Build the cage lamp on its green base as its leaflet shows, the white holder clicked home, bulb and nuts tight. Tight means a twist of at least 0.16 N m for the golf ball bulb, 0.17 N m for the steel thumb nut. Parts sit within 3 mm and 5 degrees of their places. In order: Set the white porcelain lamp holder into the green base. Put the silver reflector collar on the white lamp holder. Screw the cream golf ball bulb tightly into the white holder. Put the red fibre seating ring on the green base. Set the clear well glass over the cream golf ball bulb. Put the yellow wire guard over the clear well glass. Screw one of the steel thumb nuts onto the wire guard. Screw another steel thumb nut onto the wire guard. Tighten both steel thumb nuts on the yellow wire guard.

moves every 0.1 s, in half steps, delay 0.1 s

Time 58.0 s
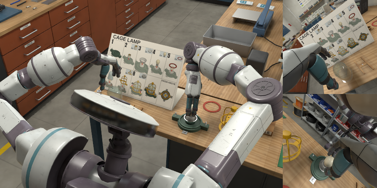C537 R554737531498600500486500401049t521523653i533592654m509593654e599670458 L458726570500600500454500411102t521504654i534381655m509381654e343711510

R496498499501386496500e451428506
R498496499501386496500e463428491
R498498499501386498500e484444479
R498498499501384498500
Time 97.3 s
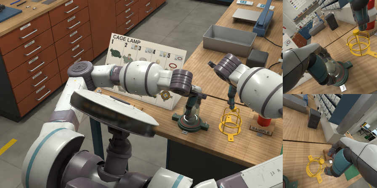C537 R601719517500600500589500546046t522525653i534591655m509591654e632673404 L553741530499600500454500411068t521486653i534398655m509397654e433704543

hold
R499502504t500504500i500496500m500497500 Lt500491500i500504500m500505500
R496508511t500506500i500494500m500495500 Lt500499500i500500501m500501500
R491516518i500494500 L500498500t500501500i500499500m500499500
R487526525t500504500m500495500 L500498500
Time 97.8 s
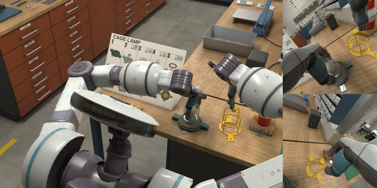C537 R600720518500600500589500546040t522528653i534588655m509589654e632673404 L553741530499600500454500411070t521487653i534397655m509397655e433704543

R488532523t500505499i500497499m500498499 Lt500501500i500499500m500499500
R492532516t500501500i500499500m501500500e497504516 L500496500i500499500m500499500
R497524508m500499500 L500490500t500505500i500495500m500495500e500490500
R497514501m500499501 L501480498t500509500i500492500m500492500e500484500
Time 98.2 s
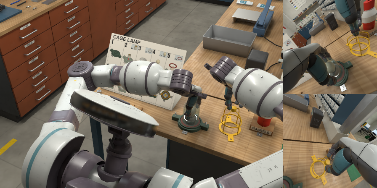C537 R598726522500600499589500546031t522533653i534584654m509585654e631675409 L553740530499600500454500411073t521489653i534395655m509395655e433704543

R498508499t500503500i500497500m500498500 L500462500t500511500i500490500m500490500e503478499
Rt500506500i500494500m500495500 L498444499t500507500m500494500e503472499
Rt500509500i500491500m500492500 L490434505500498500500e492464499
Rt499511500i500492500m500490500 L474438512500494500500e484466498
